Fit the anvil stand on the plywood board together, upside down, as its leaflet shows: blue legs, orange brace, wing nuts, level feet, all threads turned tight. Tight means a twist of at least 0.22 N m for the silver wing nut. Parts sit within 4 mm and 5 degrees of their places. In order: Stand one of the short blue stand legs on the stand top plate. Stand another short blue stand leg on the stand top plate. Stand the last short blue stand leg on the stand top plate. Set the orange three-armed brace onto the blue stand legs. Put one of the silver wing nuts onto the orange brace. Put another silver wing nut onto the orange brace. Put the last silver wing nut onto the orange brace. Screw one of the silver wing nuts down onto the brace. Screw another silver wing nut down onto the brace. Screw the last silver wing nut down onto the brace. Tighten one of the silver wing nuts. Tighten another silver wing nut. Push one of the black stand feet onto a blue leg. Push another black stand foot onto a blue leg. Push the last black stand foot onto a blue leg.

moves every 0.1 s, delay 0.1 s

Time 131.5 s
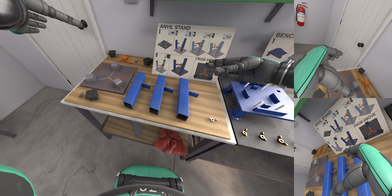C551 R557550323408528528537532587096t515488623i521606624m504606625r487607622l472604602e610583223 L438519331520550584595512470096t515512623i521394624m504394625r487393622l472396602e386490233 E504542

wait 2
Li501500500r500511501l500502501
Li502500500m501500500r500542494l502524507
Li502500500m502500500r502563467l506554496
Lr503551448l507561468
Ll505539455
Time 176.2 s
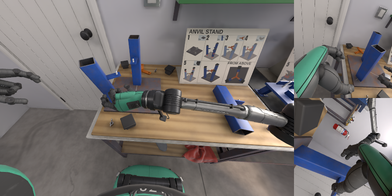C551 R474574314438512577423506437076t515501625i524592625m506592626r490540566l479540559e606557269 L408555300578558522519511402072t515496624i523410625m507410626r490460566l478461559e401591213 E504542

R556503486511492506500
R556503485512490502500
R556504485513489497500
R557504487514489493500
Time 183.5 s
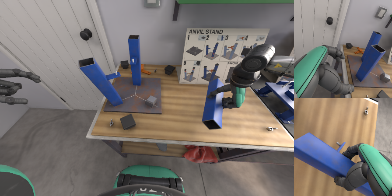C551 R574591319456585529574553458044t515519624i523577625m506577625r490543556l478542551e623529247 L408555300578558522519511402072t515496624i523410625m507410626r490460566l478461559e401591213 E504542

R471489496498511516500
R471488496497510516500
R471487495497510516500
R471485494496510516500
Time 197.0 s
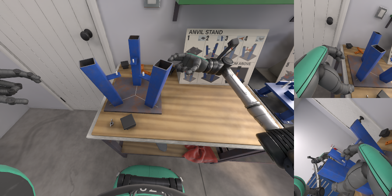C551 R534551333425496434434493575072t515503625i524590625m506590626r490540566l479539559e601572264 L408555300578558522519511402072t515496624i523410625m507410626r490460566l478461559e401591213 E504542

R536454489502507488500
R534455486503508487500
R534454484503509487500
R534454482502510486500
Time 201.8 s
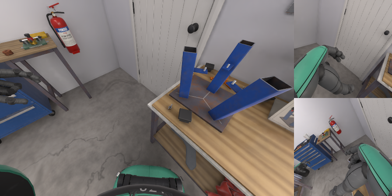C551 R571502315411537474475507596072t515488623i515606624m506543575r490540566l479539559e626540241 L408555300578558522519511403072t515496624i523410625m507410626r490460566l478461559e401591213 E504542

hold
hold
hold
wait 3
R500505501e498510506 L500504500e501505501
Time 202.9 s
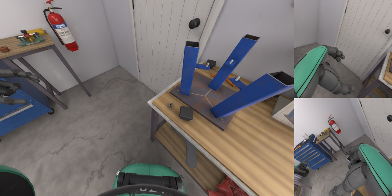C553 R571503313411537474475508596072t515488623i515606624m506543574r490540566l479539559e624547244 L408555298578558522519510402072t515496624i523410625m507410626r490460566l478461559e402592212 E504542

R500521498e496536515 L500521499e503525504
R500514496e496531516 L500515498e500523506
R500505496e497521516 L500506498501500500500e497516507
R500499497501500500500e498508509
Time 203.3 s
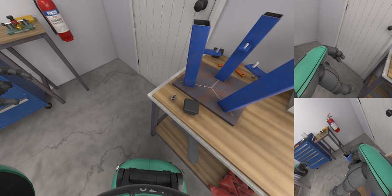C556 R571499307411537474475508596072t515488623i515606624m506543574r490540566l479539559e622548245 L408552292578558522520510402072t515496624i523410625m507410626r490460566l478461559e402590208 E504542

R500497498e499501503 L500498499
hold
hold
hold
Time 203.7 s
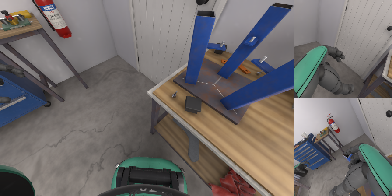C556 R571497306411538474475507597072t515488623i515606624m506543574r490540566l479539559e622547245 L408550291578558522520511403072t515496624i523410625m507410626r490460566l478461559e402589208 E504542

E498497
E484479
E463450
E443422
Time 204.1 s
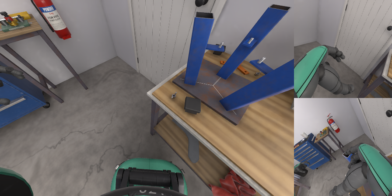C554 R568498308412538471472507596072t515488623i515606624m506543574r490540566l479539559e621548248 L406551288578558525523511403072t515496624i523410625m507410626r490460566l478461559e403590204 E502539

E434410
E442421
E463449
hold
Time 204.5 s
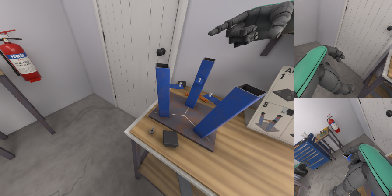C533 R547506319422538451449507586072t515488623i515606624m506543574r490540566l479539559e613556274 L394558259569558543546511412072t515496624i523410625m507410626r490460566l478461559e412597178 E487519

hold
hold
hold
hold
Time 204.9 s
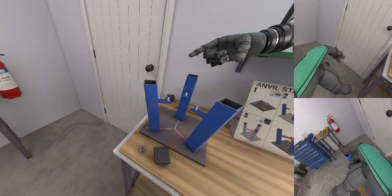C530 R543507320424538448446507584072t515488623i515606624m506543575r490540566l479539559e611557278 L393560255568558545549511413072t515496624i523410625m507410626r490460566l478461559e414599175 E485516

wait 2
R497500505501501500500t500503501i500497501
R493500512503503500500t500505502
R489500522506507500500i500496501
R487500532508511500500t500510502i500495502m500500499r500500499
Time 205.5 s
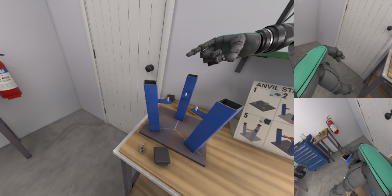C530 R540507326421540453450503587066t515492624i515602625m506543574r490540566l479539559e609557280 L393560255568558545549511413072t515496624i523410625m507410626r490460566l478461559e413599175 E485516

R488499540510515499500t500503500m500500499r499500500
R489499546511517499500t500505501i500492502r500500499
R492499549512518499500t500516502i500480502m500500498r500500498l500501498
R494499550512519499500t500503499i500498499m500500501r501500500l501500500
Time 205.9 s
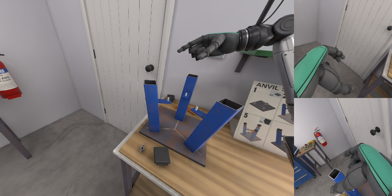C530 R536508346414546479471490595052t515500626i515591627m506543573r490540565l478539559e606555284 L393560255568558545549511413072t515496624i523410625m507410626r490460566l478461559e414599175 E485516

R496498551512518499500t500498498i500503498m500500501r500500501
R499498551512517498500t500494498i500506498l500500501
R501499551512517497500t500502499i500498499
R504502550511517496500t500510501i500491501m500500499r500500499l500500499
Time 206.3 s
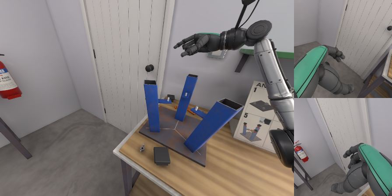C530 R534507366413550505491476597053t515500624i515592625m506543574r490540566l479539559e602554288 L393560255568558545549511413072t515496624i523410625m507410626r490460566l478461559e414599175 E485516

R508507548510516495500t501524500i501478500m500500497r500500497l500500498
R511512546508514494500t500503500i500497500m500500501r499500500l500500501
R515519543505512493500t500499499i500501499m500500501r500500501l500500501
R519526539503511492500t499496499i499504499m500500502
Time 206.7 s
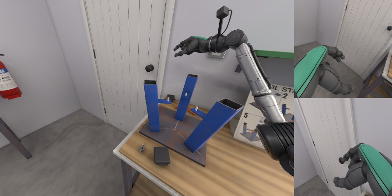C530 R539512390423556530510463592036t516512625i515582626m506543574r490540565l478539559e595553293 L393560255568558545549511413072t515496624i523410625m507410626r490460566l478461559e414599175 E485516

R522532533500509491500t500498500i500501500e498499501
R524537528497507492500t500499500
R525539522495506492500
R525543517494504492500
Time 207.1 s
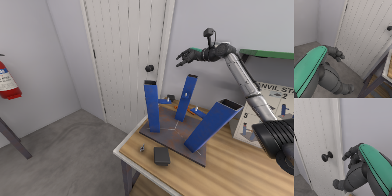C530 R549528402434566536515465592038t515510624i515583626m506543574r490540566l478539559e594553294 L393560255568558545549511413072t515496624i523410625m507410626r490460566l478461559e414599175 E485516

R526544512493502493500
R526545507492501494500
R526544502491500495500
R526545499490499495500
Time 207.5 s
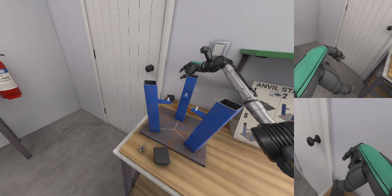C530 R559546406440574530514473595038t515510624i515583626m506543574r490540566l478539559e594555293 L393560255568558545549511413072t515496624i523410625m507410626r490460566l478461559e414599175 E485516

R526545495490497496500
R526545491490496497500
R526543487490495498500
R525541485491494499500
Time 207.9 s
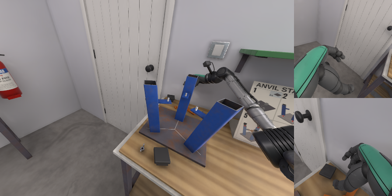C530 R571566403443581515508487599038t515510624i515583626m506543574r490540566l478539559e596558291 L393560255568558545549511413072t515496624i523410625m507410626r490460566l478461559e414599175 E485516

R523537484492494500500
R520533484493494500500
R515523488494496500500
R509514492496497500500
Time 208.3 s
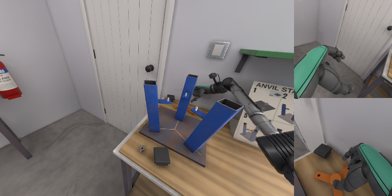C530 R580581395442582501499498600038t515510624i515583626m506543574r490540566l478539559e598560289 L393560255568558545549511413072t515496624i523410625m507410626r490460566l478461559e414599175 E485516

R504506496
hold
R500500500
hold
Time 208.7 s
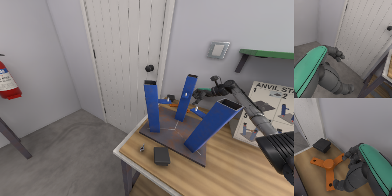C530 R582584394442582498497500600038t515510624i515583626m506543574r490540566l478539559e598560289 L393560255568558545549511413072t515496624i523410625m507410626r490460566l478461559e414599175 E485516

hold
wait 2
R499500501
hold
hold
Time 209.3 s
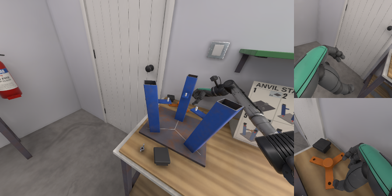C530 R581584394442582498497500600038t515510624i515583626m506543574r490540566l478539559e598560289 L393560255568558545549511413072t515496624i523410625m507410626r490460566l478461559e414599175 E485516

hold
R492500505500501504500
R484501511500502508500
R480502514500503509500
